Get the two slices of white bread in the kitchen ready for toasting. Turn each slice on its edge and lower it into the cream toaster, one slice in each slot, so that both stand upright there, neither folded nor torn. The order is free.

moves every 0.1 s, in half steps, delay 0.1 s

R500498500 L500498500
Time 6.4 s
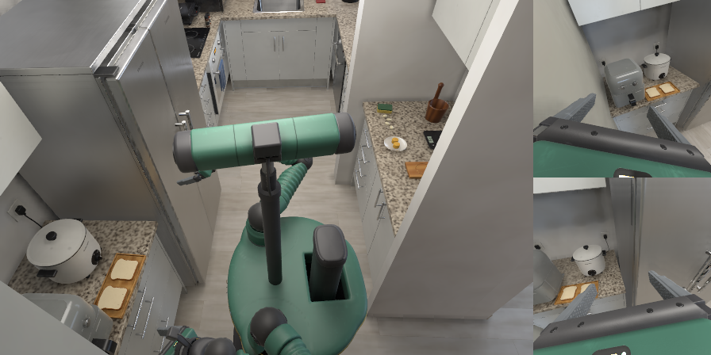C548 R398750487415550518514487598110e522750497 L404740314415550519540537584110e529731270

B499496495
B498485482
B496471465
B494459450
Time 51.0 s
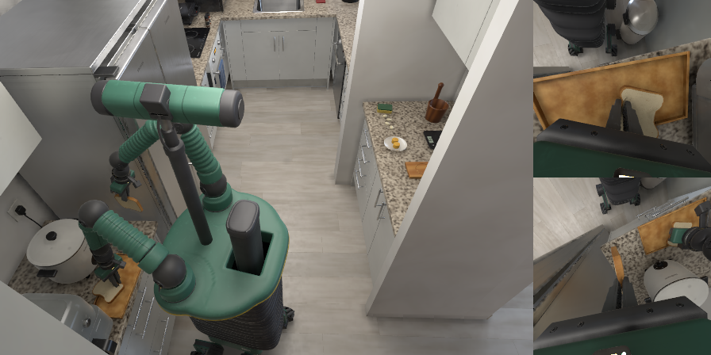C548 R327784479472596508473500404006e414679480 L309858413492599486452484414007e344719412

L503492501496500502500
L504482503495500503500
L503474501495500503500
L501466497498500501500
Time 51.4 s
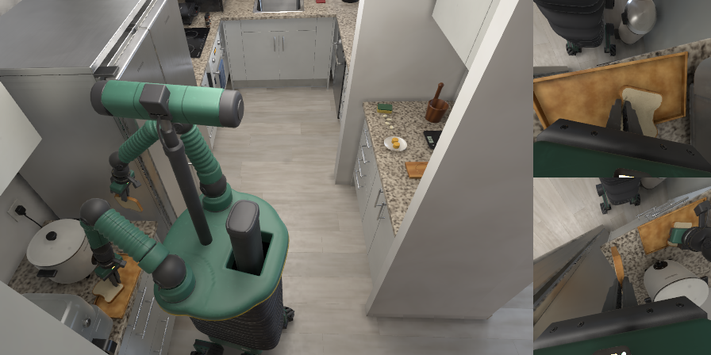C548 R327784479472596508473500404006e414679480 L309857414491598484452482414007e346718413

L500460496502500499500
L501456493505500497500
L499452489511500494500
L495450487518500490500
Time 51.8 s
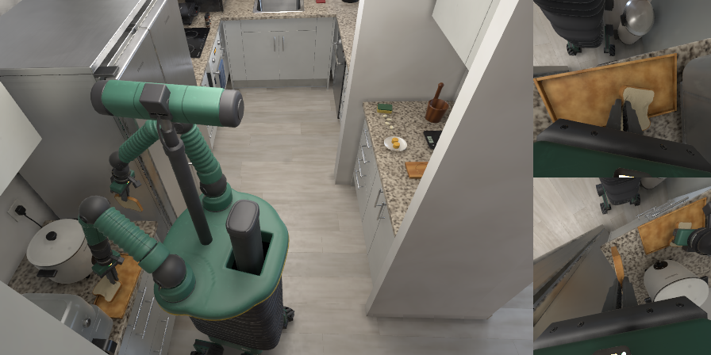C548 R327784480472596508473500404006e414679480 L309848413492599486452484414007e348710407

L495452487525500487500
L495452487528500485500
L497452490528500485500
L500452496526500486500
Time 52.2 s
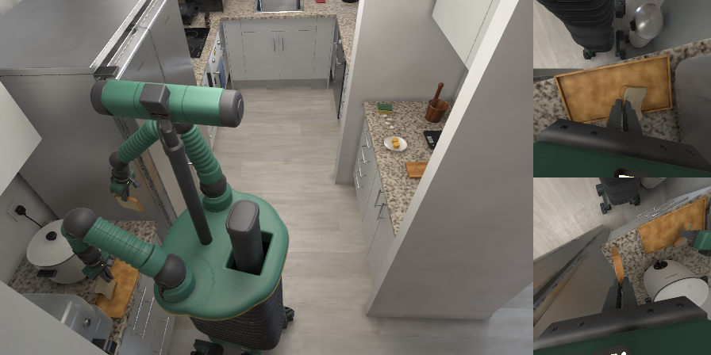C548 R327784479472596508473500404006e414679480 L308838411501600502451503413007e346704386

L505454504521500488500
L507458512516498491500
L513470525511490494500
L517482534507480496500
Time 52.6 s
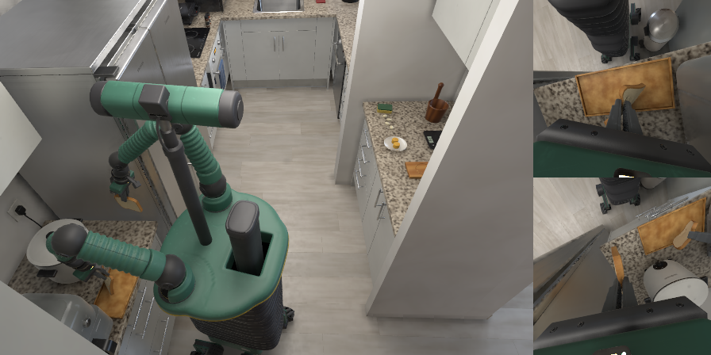C548 R327784479472596508473500404006e414679480 L308830412508598516453518413007e347702376

L520494541505474497500
L521500546505470497500
L522508545506468499500
L521514543504468500500
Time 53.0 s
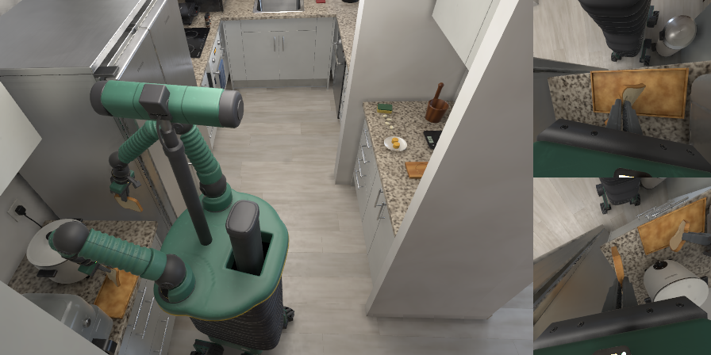C548 R327784479472596508473500404006e414679480 L312829419507598521468522408007e348701379

L520518541504472500500
L518518538504476500500
L514518529506484499500
L512518521506494499500
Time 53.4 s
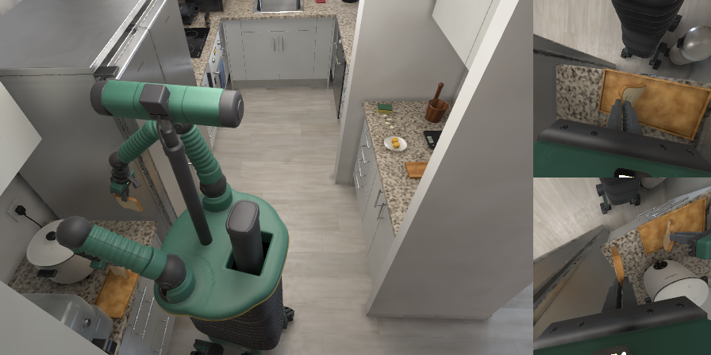C548 R327784479472596508473500404006e414679480 L316834429503597525490525404007e347702384

L507518508512500500500
L503516496516500500500
L499510485
L500506475
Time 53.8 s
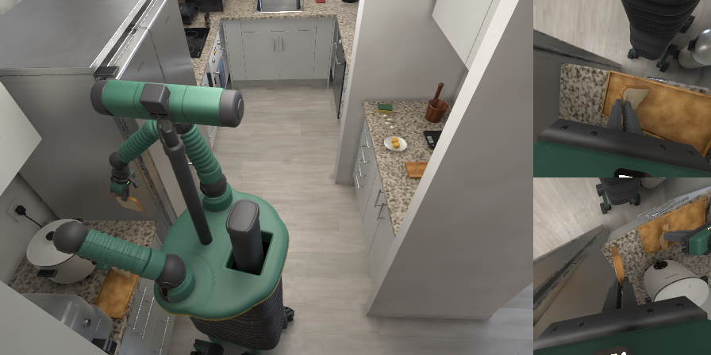C548 R327784480472596508473500404006e414679480 L317837430503595532491532406007e344706379

L500504463
L500502454497500499500
L499500448496500500500
L497500449494500501500
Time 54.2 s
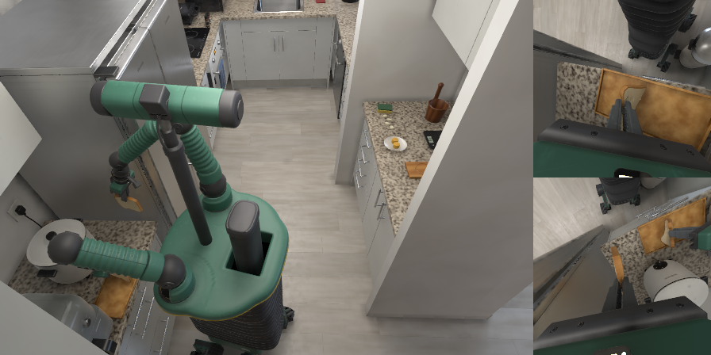C548 R327784479472596508473500404006e414679480 L316839423503594533491533406007e343707373

L500500466
hold
L502498499
hold
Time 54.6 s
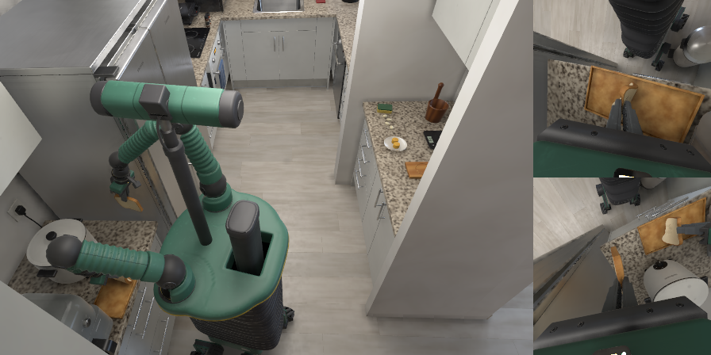C548 R327784479472596508473500404006e414679480 L315839416503595531491531405007e344706370

hold
hold
hold
L503496501
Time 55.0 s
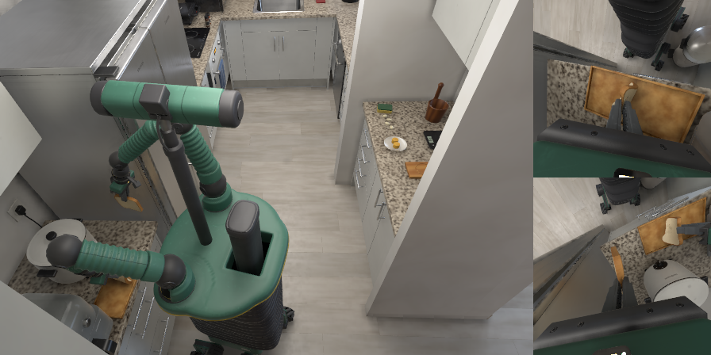C548 R327784479472596508473500404006e414679480 L315840416503595531491531405007e344706370

hold
hold
L501496502
hold
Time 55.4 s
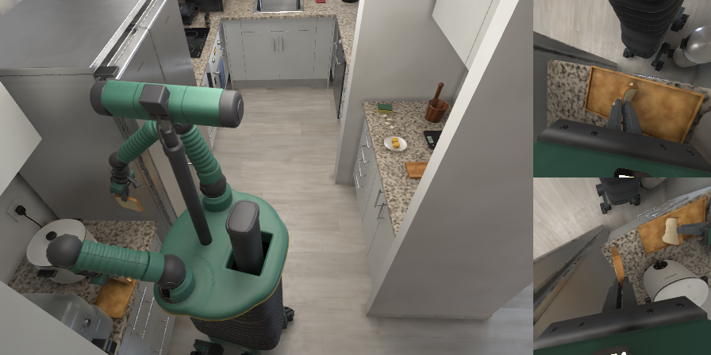C548 R327784479472596508473500404006e414679480 L315839416503595531491531405007e344706370

L504498503500500500522
L505500509499502503500
L503500514498504505523
L500500512493510513500
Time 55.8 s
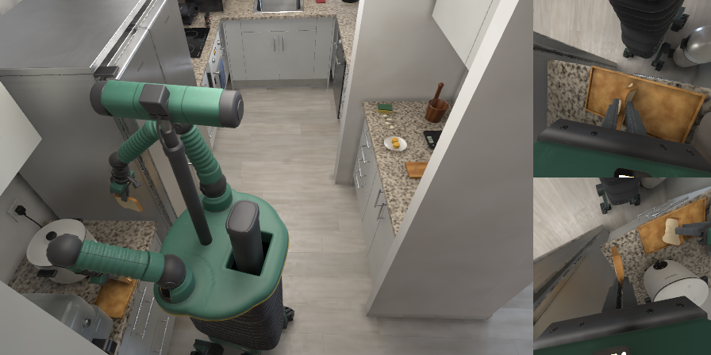C548 R327784479472596508473500404006e414679480 L315840417502595530490530405031e344706372

L497502506489514517500
L492500507486518521500
L488498511487518523500
L485498515487518523500
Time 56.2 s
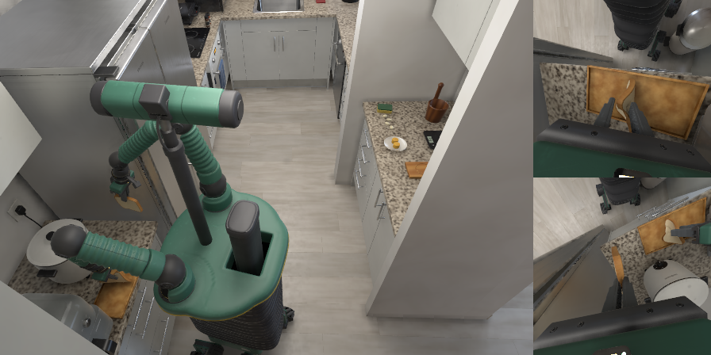C548 R327784479472596508473500404006e414679480 L314841419494597525479523405032e345704379

L484498516487518523495
L485496515486518521500
L487494514486516521495
L492494511488514520500
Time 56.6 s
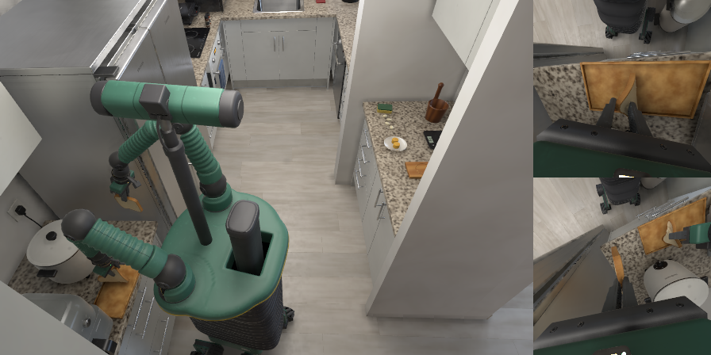C548 R327784479472596508473500404006e414679480 L310841422480597517462508408022e350702396

L495496507491512516495
L499496503496506509500
L502498499499502503495
hold
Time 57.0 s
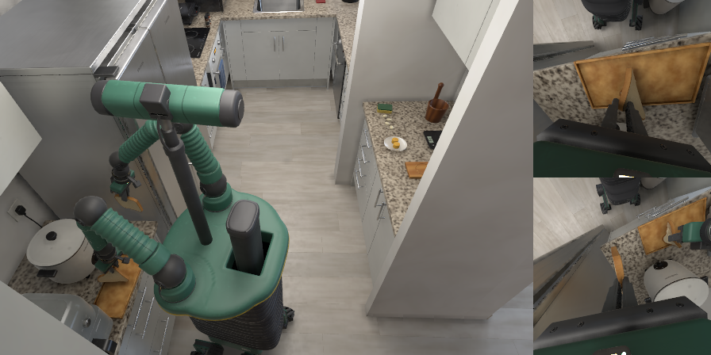C548 R327784480472596508473500404006e414679480 L309840424472595514455500411013e353702402

L501498497500500500496
hold
L502496499500500500497
hold
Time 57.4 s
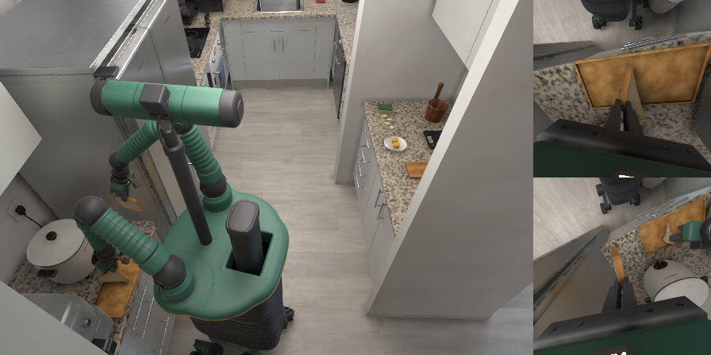C548 R327784479472596508473500404006e414679480 L309840424473595514455500411008e353702402

L503496501500500500505
L502496499
L502496499
L502496499
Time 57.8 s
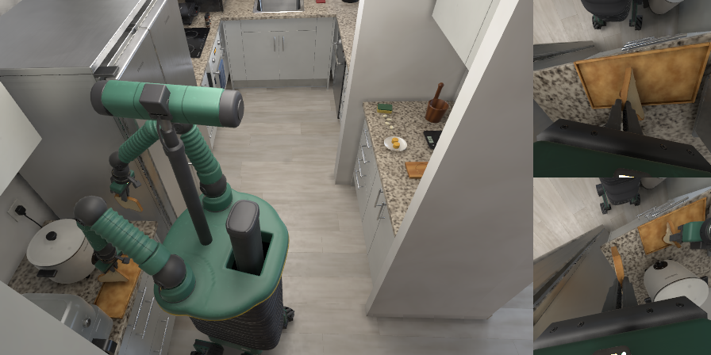C548 R327784479472596508473500404006e414679480 L309840424473595514455500411007e353702402

hold
hold
L501490497
L500482496
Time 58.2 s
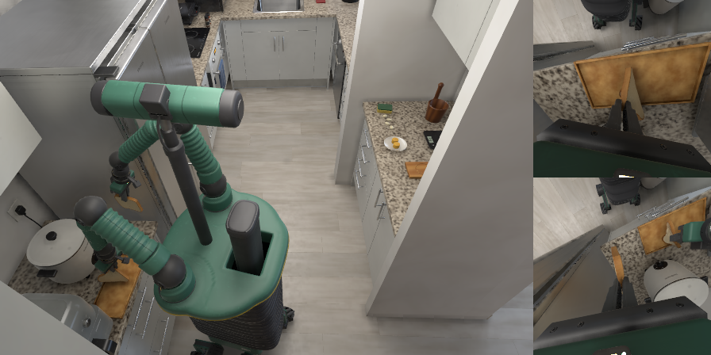C548 R327784479472596508473500404006e414679480 L309839424473595514455500411007e353701402

L500472496
L501464497
L504460498
L504458498
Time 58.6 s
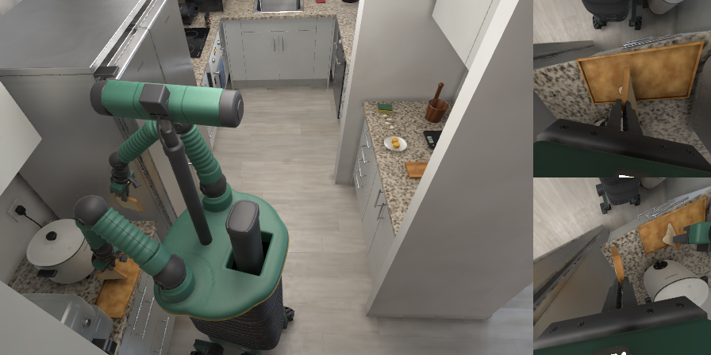C548 R327784479472596508473500404006e414679480 L309833423473595514455500411007e357697399

L502454499
L502452499
L502458499
L502466499
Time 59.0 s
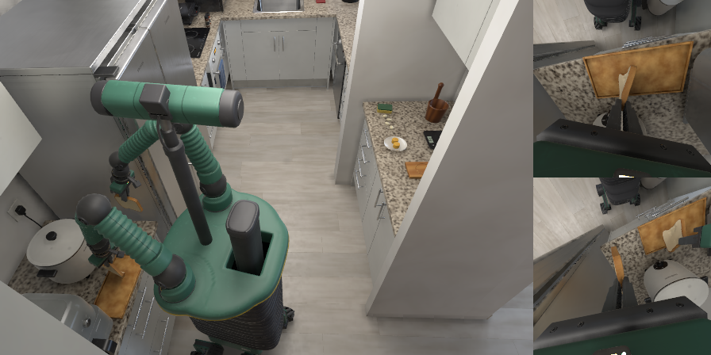C548 R327784479472596508473500404006e414679480 L309825423473595514455500411007e362692396

L502474499
L501482502
L503490501
hold
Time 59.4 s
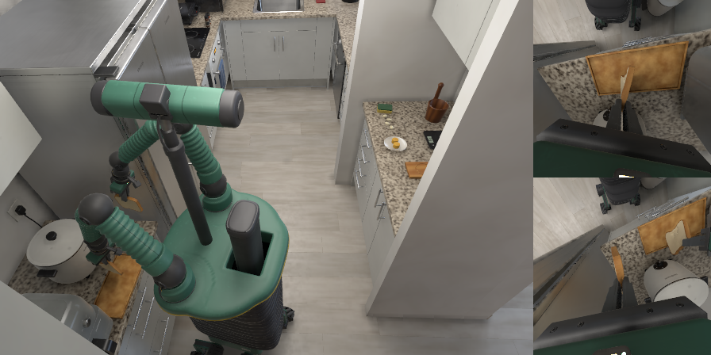C548 R327784479472596508473500404006e414679480 L309821423473595514455500411007e365690395

hold
hold
hold
hold
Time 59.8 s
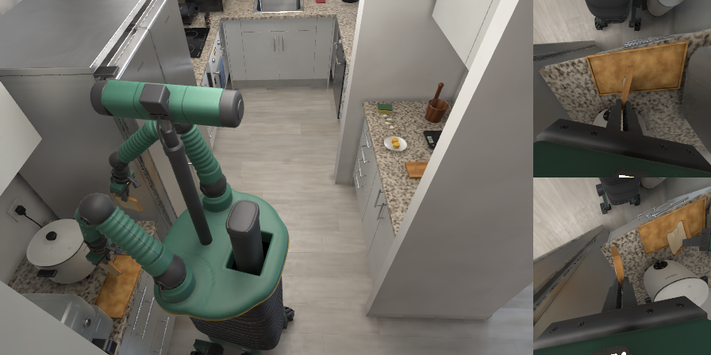C548 R327784479472596508473500404006e414679480 L309821423473595514455500411007e365690395

hold
hold
hold
hold
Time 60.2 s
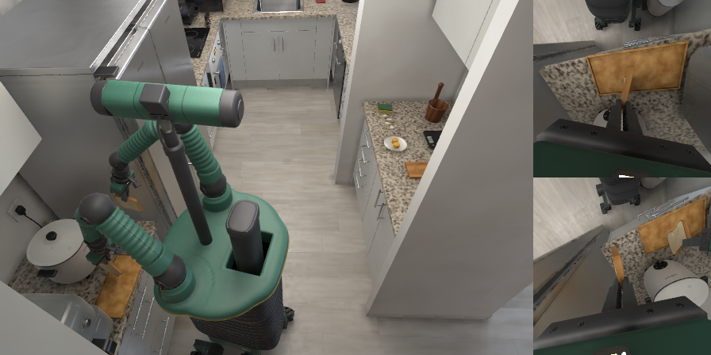C548 R327784479472596508473500404006e414679480 L309821423473595514455500411007e365690395

hold
hold
L502490499
L502482499
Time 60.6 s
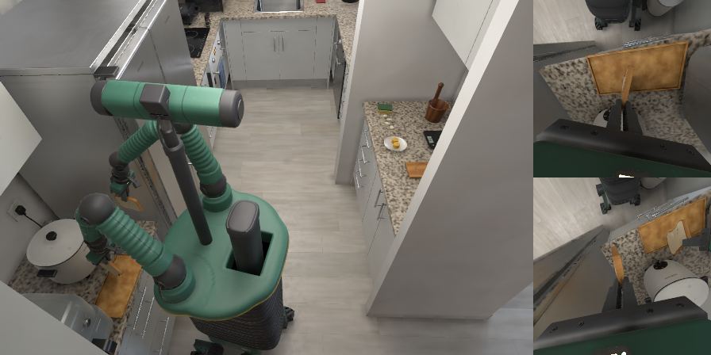C548 R327784479472596508473500404006e414679480 L309821423473595514455500411007e365690395

L504472498
L505464497
L504452498
L504444498500498500500
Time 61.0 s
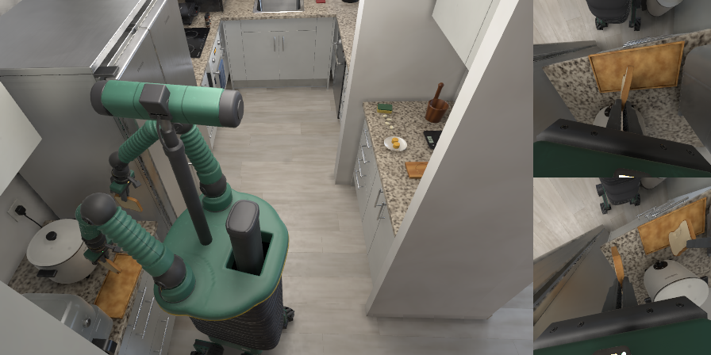C548 R327784479472596508473500404006e414679480 L309815423473595514455500411007e369687393

L502438499500496500500
L500434500500496500500
L496432500500494500500
L496430500500494500500
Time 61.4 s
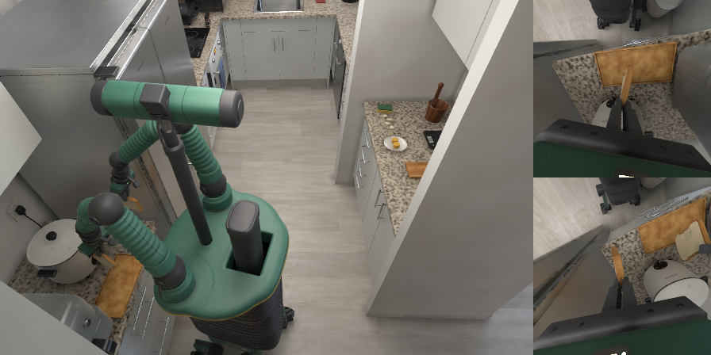C548 R327784479472596508473500404006e414679480 L309800423472595513458500409007e379682388

L494430501500492500500
L494430501500492500500
L493428499500492500500
L495428498500492500500
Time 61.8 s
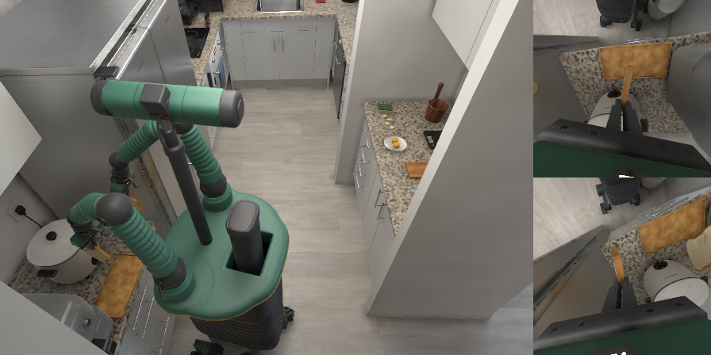C548 R327784479472596508473500404006e414679480 L307786423471595512463500407007e386679386

L496430500500492500500
L494430501500492500500
L494430501500494500500
L494430501500494500500
